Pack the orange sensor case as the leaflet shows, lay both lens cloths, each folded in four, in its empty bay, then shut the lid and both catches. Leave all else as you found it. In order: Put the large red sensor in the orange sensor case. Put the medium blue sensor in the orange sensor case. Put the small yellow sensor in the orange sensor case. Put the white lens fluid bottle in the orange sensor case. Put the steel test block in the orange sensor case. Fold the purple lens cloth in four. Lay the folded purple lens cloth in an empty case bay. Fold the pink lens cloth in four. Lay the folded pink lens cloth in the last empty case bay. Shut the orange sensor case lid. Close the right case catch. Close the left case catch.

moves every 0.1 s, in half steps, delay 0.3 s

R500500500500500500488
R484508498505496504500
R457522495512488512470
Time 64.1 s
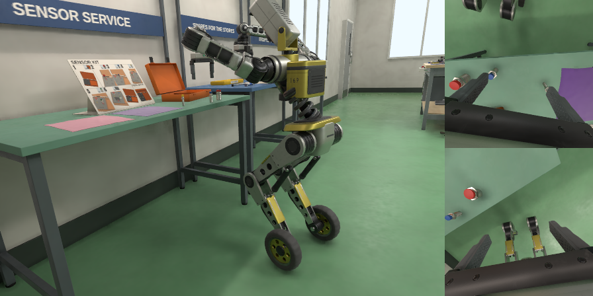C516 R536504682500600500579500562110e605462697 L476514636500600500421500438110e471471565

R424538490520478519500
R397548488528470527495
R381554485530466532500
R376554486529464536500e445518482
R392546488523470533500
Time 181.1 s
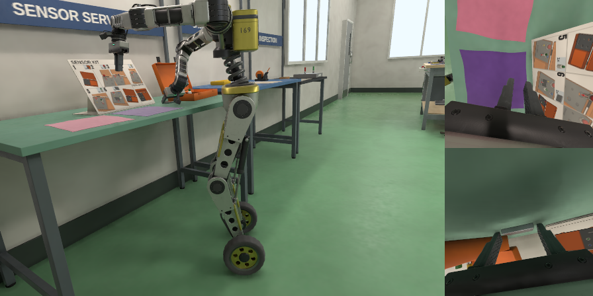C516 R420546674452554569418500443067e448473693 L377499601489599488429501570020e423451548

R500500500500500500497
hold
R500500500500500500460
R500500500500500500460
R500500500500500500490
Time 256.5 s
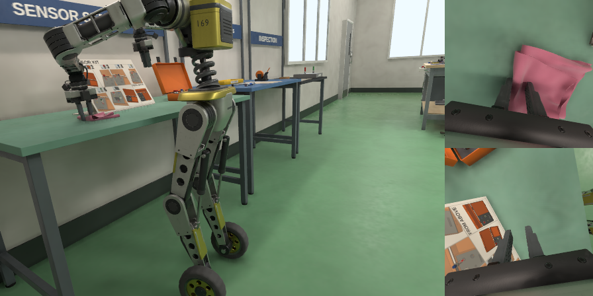C516 R404495635511599513575500434025e461443664 L352548551504600505565493575026e375477483

L508508506501500498495
L508508506
L508506506
hold
hold
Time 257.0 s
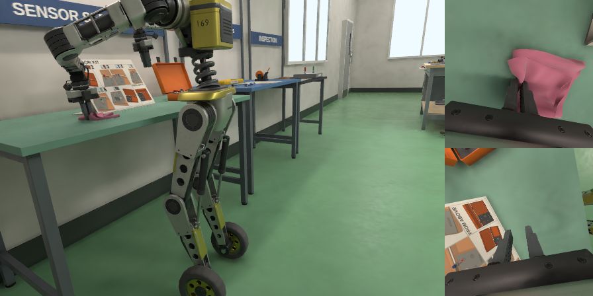C516 R404495635511599513575500434025e461443664 L353548552505600506565492575007e376477483

hold
hold
L506496502
L507486503498500499490
L507470505
L506456507497500501500
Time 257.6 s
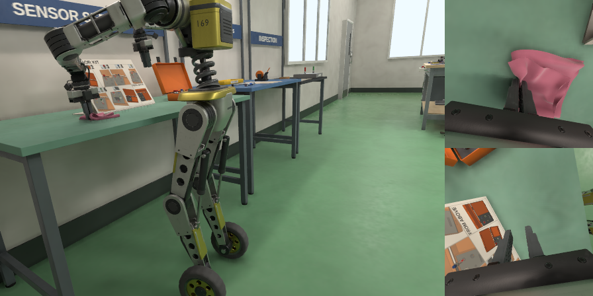C516 R404495635511599513575500434025e461443664 L354548553505600507565492575004e376477483

L507442509495500502500
L511432511494498504500
L513422516494500504500
L513416516494500504500
L513416516
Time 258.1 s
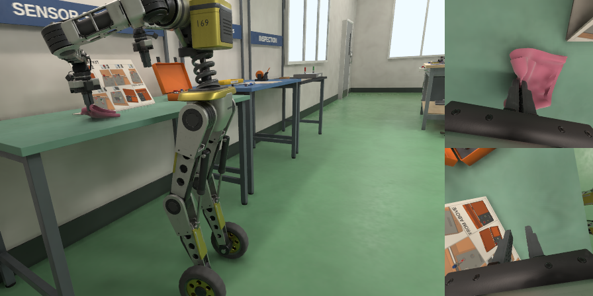C516 R404495635511599513575500434025e461443664 L356537555504600504565495576003e374473484

L512420514497500501500
L510420506
L509422495498498499500
L507432457500492500500
L503444424500486500500
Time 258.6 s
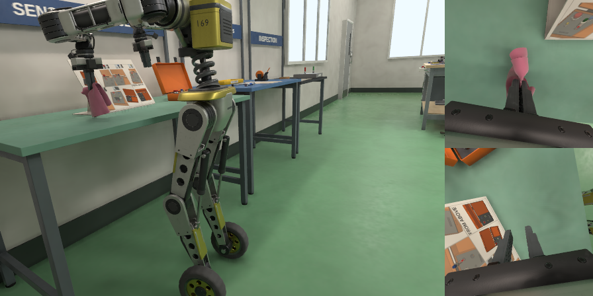C516 R404495635511599513575500434025e461443664 L359515559501600500565499576003e371464487

L502458423500488500500
L503472445498492499500
L502488475
L499498491
hold
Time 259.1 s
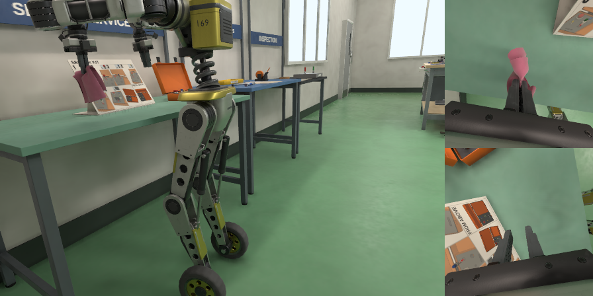C516 R404495635511599513575500434025e461443664 L361499545500600501559499581003e372457476

L500500500
hold
hold
hold
L499500502
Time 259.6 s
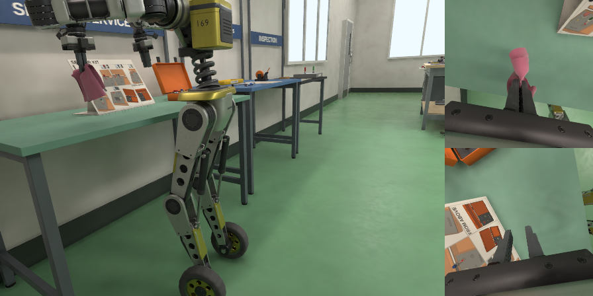C516 R404495635511599513575500434025e461443664 L361498543501600500558500581003e372456473

hold
hold
hold
hold
hold
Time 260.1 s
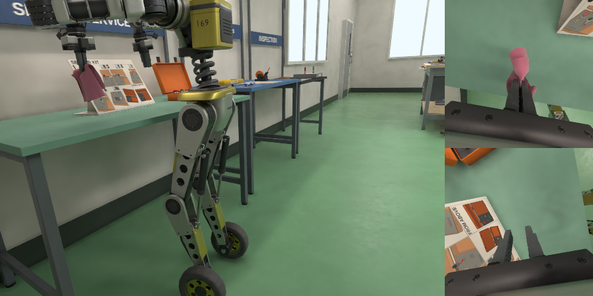C516 R404495635511599513575500434025e461443664 L361498543501600500558500581003e372456473

hold
hold
hold
hold
hold
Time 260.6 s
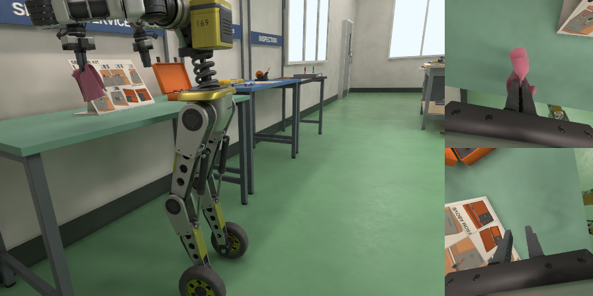C516 R404495635511599513575500434025e461443664 L361498543501600500558500581003e372456473

hold
hold
hold
hold
hold
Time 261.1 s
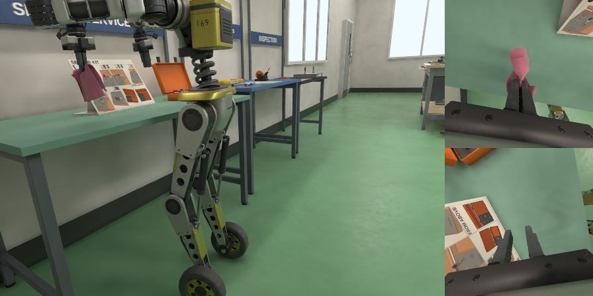C516 R404495635511599513575500434025e461443664 L361498543501600500558500581003e372456473

hold
hold
hold
hold
hold
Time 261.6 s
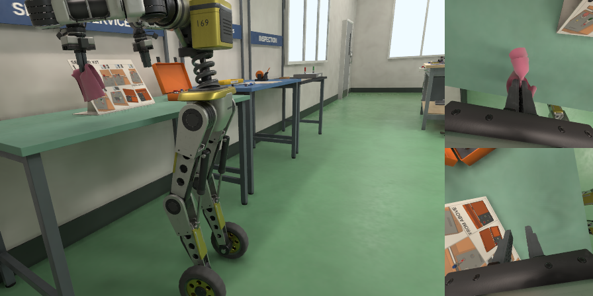C516 R404495635511599513575500434025e461443664 L361498543501600500558500581003e372456473

hold
hold
hold
hold
hold
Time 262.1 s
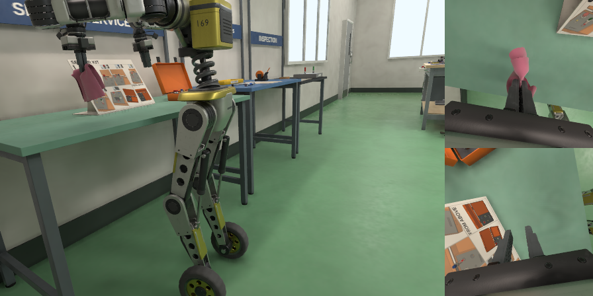C516 R404495635511599513575500434025e461443664 L361498543501600500558500581003e372456473

hold
hold
hold
B500500499
B500500496
B500500491
